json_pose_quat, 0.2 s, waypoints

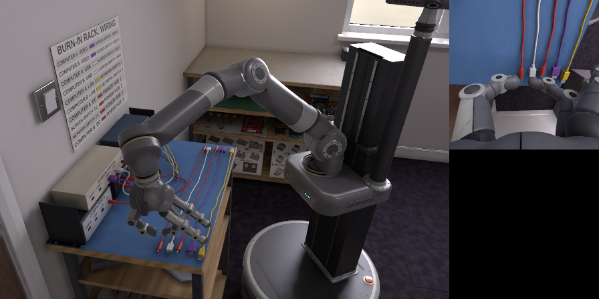R 682 143 48, -9 5 -99, -87 49 11, 14, tips 0 -20 158, 30 124 157, 0 17 160, -30 125 156. Base. Camera 811 855 756, -34 -78 -52, -92 38 3
{"arm": {"position": [0.682, 0.143, 0.048], "rotation": [0.027, 0.505, -0.861, -0.045], "gripper": 0.014, "thumb": [0.000, -0.020, 0.158], "index": [0.030, 0.124, 0.157], "middle": [0.000, 0.017, 0.160], "ring": [-0.030, 0.125, 0.156]}, "base": [0.000, 0.000, 0.000]}

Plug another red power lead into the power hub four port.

{"arm": {"position": [0.671, 0.120, 0.026], "thumb": [0.000, -0.021, 0.158], "middle": [0.000, 0.018, 0.160], "ring": [-0.030, 0.125, 0.157]}}
